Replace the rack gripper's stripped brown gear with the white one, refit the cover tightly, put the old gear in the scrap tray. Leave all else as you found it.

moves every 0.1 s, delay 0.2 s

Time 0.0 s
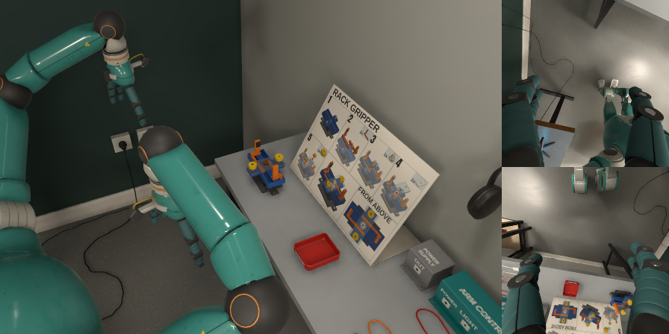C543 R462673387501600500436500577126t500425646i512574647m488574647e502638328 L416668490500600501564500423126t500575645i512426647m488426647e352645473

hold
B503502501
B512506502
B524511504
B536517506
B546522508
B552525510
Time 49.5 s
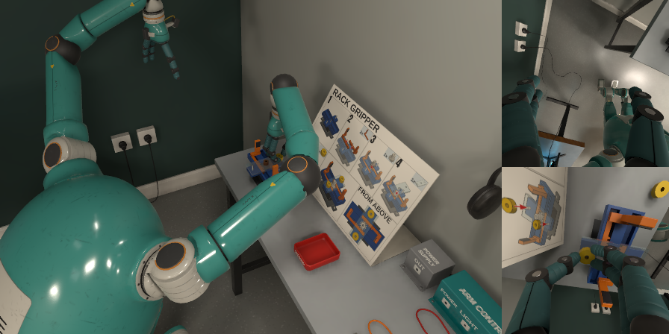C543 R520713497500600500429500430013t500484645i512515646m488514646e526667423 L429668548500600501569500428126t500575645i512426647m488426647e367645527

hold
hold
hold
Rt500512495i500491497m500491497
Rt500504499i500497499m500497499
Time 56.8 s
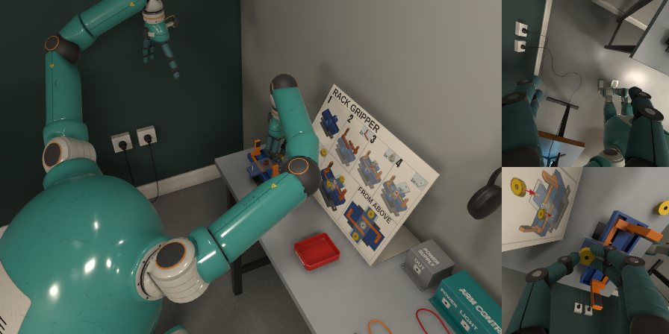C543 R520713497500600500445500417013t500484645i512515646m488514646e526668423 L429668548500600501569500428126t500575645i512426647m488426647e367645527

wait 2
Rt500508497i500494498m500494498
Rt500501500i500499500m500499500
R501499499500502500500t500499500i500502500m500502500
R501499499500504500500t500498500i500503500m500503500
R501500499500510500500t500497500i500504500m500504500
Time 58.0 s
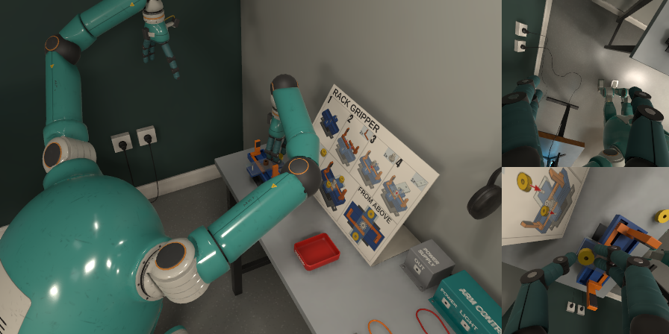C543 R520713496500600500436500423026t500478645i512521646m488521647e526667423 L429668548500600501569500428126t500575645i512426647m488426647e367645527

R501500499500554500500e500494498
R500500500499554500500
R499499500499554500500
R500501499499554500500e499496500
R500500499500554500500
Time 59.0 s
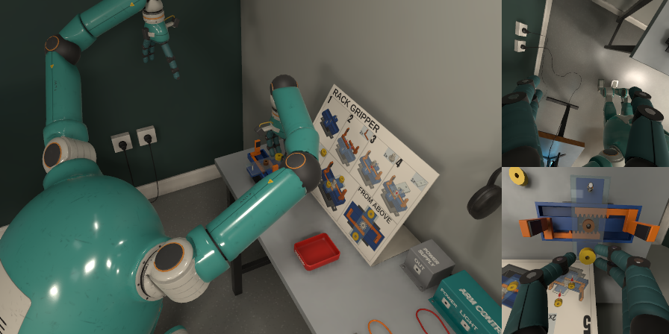C543 R520713496500600500459500591027t500477645i512521646m488522647e526663421 L429668548500600501569500428126t500575645i512426647m488426647e367645527

R499499500500554500500
R499500500500553500500
R500500500500554500500e497492500
R499500501500554500500
R499500501500554500500
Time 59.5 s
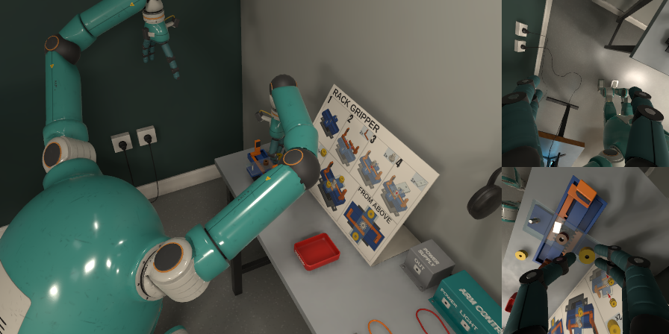C543 R519713496500600500556500583027t500477645i512521646m488522647e525660421 L429668548500600501569500428126t500575645i512426647m488426647e367645527

R500500501499554500500e496494500
R500500501499555500500
R500500501500554500500
R500500501500554500500e496492500
R501500500500550500500
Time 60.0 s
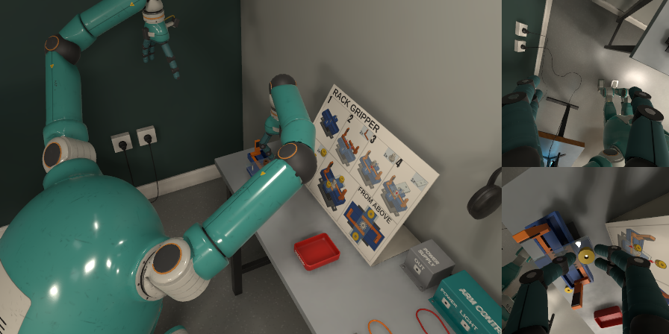C543 R519713496500600500600500495027t500477645i512521646m488522647e523656422 L429668548500600501569500428126t500575645i512426647m488426647e367645527

R500499500500531500500
R500500500500511500500
R500500500500502500500
hold
Rt500504500i500496500m500496500
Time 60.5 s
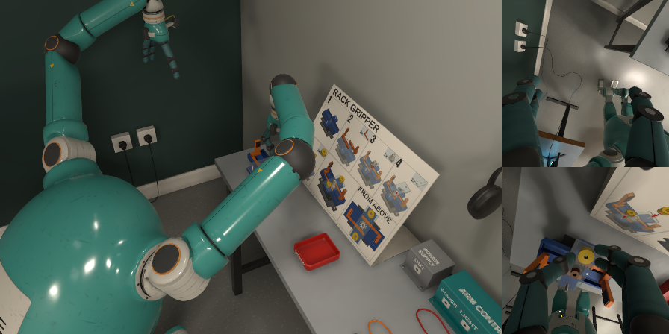C543 R519713496500600500581500441027t500477645i512521646m488522647e522654421 L429668548500600501569500428126t500575645i512426647m488426647e367645527

Ri500495500m500495500
R501500500500499500500t500504500m500495500
R501500500500498500500t500504500i500495500m500495500
R500500500500497500500t500499500i500495500m500495500
R500500500500491500500t500499500i500499500m500495500
R500500500500482500500t500501500i500499500m500499500
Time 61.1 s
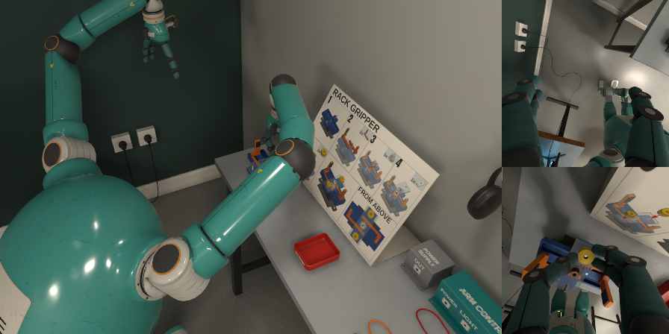C543 R519713496500600500582500442018t500481646i512517647m488516647e522654421 L429668548500600501569500428126t500575645i512426647m488426647e367645527

R499500500500467500500t500509497i500495498m500497498e500501500
R499500500500454500500t500514495i500490496m500492496
R500499500500447500500
R500499499501446500500t500510497m500491497
R500499499501446500500t500511496i500490496m500491497e504505498
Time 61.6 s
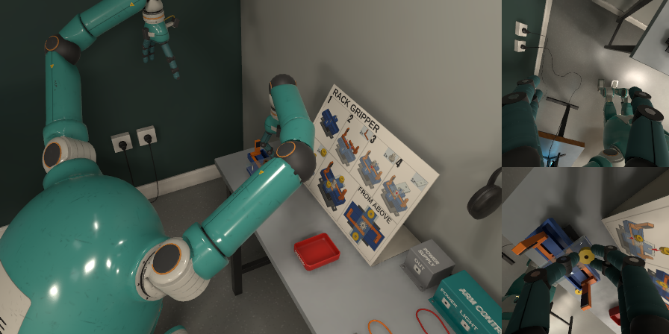C543 R519713496500600500600500496014t500483645i512516647m488514646e522655422 L429668548500600501569500428126t500575645i512426647m488426647e367645527

R500499499500446500500i500489496
R500499499500446500500t500513495i500488496m500489496
R500499499500445501500t500514494i500487495m500488495e502504499
R500499499500446500500
R500498500500446500500i500486495
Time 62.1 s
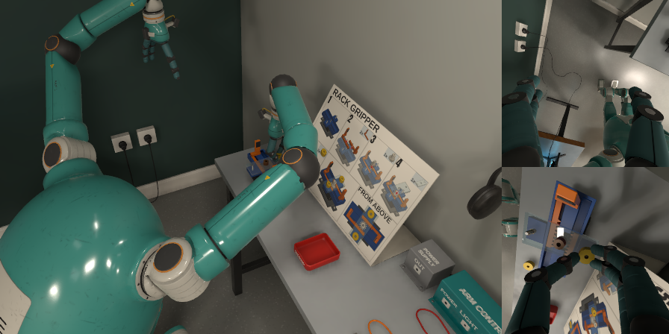C543 R520713496500600500556500583013t500484645i512516647m488513646e525660421 L429668548500600501569500428126t500575645i512426647m488426647e367645527

R500498500500446500500e501505501
R500498499500446500500
R500498499500446500500
R500498499500446501500e501503500
R500498499500446501500
